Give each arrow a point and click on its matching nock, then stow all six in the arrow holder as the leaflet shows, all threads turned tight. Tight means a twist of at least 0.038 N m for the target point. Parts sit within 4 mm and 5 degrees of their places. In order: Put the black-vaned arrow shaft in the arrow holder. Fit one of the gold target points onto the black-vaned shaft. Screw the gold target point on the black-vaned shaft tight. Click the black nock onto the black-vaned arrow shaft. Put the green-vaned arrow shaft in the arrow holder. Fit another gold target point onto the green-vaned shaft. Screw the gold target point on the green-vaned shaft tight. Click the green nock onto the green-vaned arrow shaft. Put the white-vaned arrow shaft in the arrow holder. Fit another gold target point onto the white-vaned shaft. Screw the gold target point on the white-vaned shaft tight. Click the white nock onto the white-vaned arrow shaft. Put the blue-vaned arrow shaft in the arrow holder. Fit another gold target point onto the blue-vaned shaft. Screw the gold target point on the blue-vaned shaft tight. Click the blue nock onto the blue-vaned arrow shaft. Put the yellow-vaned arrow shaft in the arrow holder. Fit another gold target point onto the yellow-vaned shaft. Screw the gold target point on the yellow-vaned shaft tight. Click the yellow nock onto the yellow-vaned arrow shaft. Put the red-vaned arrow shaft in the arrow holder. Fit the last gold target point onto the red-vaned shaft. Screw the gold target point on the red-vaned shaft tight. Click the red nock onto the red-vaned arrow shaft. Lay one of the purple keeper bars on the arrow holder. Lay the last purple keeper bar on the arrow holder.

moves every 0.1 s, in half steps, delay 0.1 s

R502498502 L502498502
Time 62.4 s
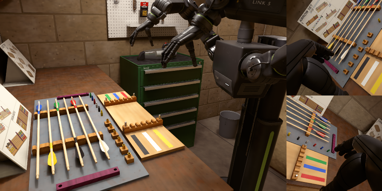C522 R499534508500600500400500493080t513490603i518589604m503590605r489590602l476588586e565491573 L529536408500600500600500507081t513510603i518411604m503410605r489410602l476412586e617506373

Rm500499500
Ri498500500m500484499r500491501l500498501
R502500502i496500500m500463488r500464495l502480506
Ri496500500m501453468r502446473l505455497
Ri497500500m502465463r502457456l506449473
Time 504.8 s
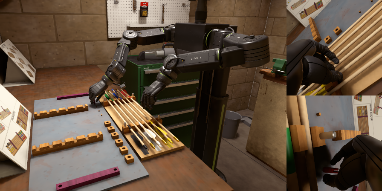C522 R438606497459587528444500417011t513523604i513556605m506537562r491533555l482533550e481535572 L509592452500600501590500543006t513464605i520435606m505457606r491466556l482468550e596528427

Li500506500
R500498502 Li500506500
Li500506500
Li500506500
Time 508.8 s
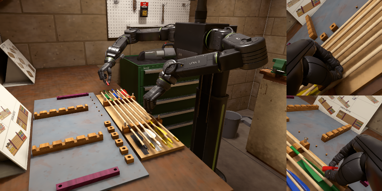C522 R452588523521589461429486431000t513531604i513550605m506537558r491534552l482534546e481534625 L509598452500600501590500543000t513463604i520455605m505458606r492466551l482466546e594530427

R526504552465514478500
R528504554463514478500
R531504557462516481500 Lm500502499
R533504559462516483500
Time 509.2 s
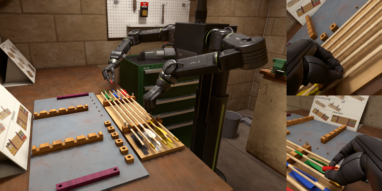C522 R456589531528576441422483440000t513531604i513549605m506537558r491534552l482534546e487538637 L509598452500600501590500543000t513463604i520455605m505458605r492466551l482466546e594530427

R536508560463518485500
R540516564463518487500e561538562
R542528561466516490500e559540554
R539542558470514493500
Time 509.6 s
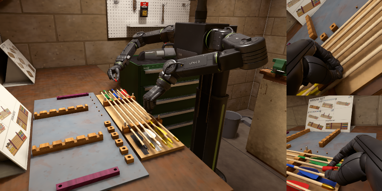C522 R461590541527559424414478453000t513531604i513549605m506537558r491534552l482534546e496543648 L509598452500600501590500543000t514463604i520455605m505458605r492466551l482466546e594530427

R530550539479510496500
R519554515487506498500
R508544499
L502500500
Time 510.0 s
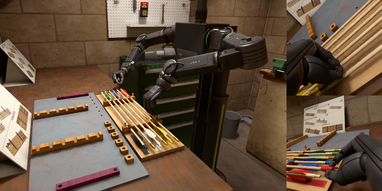C522 R465598547523549416412475461000t513531604i513549605m506537558r491534552l482534546e502548653 L509598452500600500590500543000t514463604i520455605m505458605r492466551l482466546e594530427

hold
hold
hold
hold
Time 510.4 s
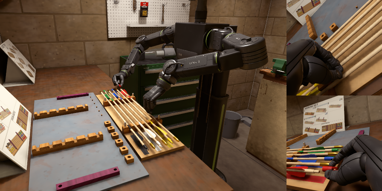C522 R465600547523549416411475461000t513531604i513549605m506537558r491534552l482534546e501550652 L509598452500600500590500543000t514463604i520455605m505458605r492466551l482466546e594530427

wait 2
R504500497 L502500500
hold
L504498497
R502498500
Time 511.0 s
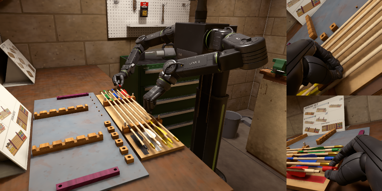C522 R465600546523549416411475461000t513531604i513549605m506537558r491534552l482534546e501550652 L509598452500600500590500543000t514463604i520455605m505458605r492466551l482466546e594530427

L502498500t500496498
hold
hold
L502502502
L502512502
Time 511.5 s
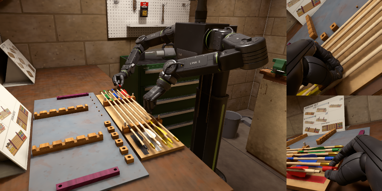C522 R465600546523549416411475461000t513531604i513549605m506537558r491534552l482534546e501550652 L509598452500600500590500543000t514463604i520455605m505458605r492466551l482466546e595530427

L502520502
L502524502
L502522502
L505522503t499494499m500503500
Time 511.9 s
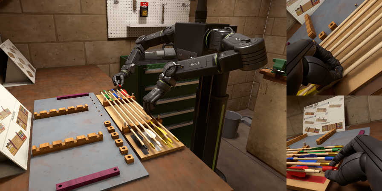C522 R465600546523549416411475461000t513531604i513549605m506537558r491534552l482534546e501550652 L509600452500600500590500543000t514463604i520455605m505459604r492466551l482466546e594531427

L505524503t500491498i499503499m500504500
L504526501
L504528501502498498500
L504530501
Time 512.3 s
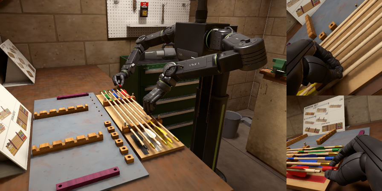C522 R466600546523549416411475461000t513531604i513549605m506537558r491534552l482534546e501550651 L509600452499600499590501543000t514462605i520455605m505459604r492466551l482466546e593531427

hold
Rt500503499i501496499r500501499
hold
hold
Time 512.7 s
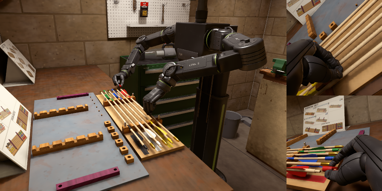C522 R466600546523549416411475461000t513531604i513549605m506537558r491534552l482534546e501550651 L509600452499600499590501544000t514462605i520455605m505459604r492466551l482466546e593532428

R500506492
R500512488
R501514484
R499512486
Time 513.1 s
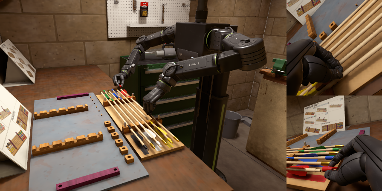C522 R466601546523549416412475461000t513530604i514549605m506537558r491535551l482534546e501551651 L509600452499600499590501544000t514462605i520455605m505459604r492466551l482466546e593532428

hold
R499506494
R499502496
hold
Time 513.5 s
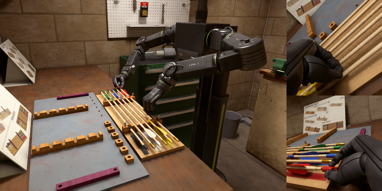C522 R466602544523549416412475461000t513530604i514549605m506537558r491535551l482534546e500552650 L509600452500600499590501544000t514462605i520455605m505459604r492466551l482466546e593532428

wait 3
R497502496
R495502495
hold
hold
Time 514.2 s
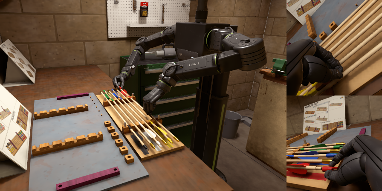C522 R466602544523549416411475461000t513530604i514549605m506537558r491535551l482534546e500553649 L509600452499600499590501544000t514462605i520455605m505459604r492466551l482466546e593532428

R500500498
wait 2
R500500498498500498500
R498502498496500499500
R498502500493498497500
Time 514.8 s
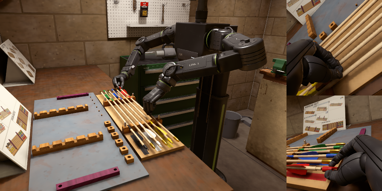C522 R466602544523548416411475461000t513530604i514549605m506537558r491535551l482534546e500553649 L509600452500600499590501544000t514462605i520455605m505459604r492466551l482466546e593532428

R500502500493498497500
R500500498
hold
R500502492
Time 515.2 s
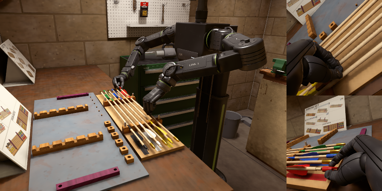C522 R466602544525545414411474461000t513530604i514549605m506537558r491535551l482534546e500552649 L509600452500600499590501544000t514462605i520455605m505459604r492466551l482466546e593532428

R500502492
R500504490
R498502490
R498504490
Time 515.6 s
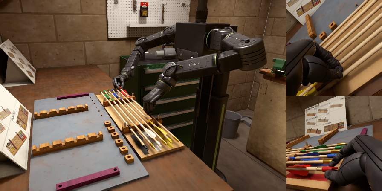C522 R466603543525545414411474461000t513530604i514549605m506537558r491535551l482534546e499553648 L509600452500600499590501544000t514462605i520455605m505459604r492466551l482466546e593532428

R498502490
R500504490
hold
R500502492
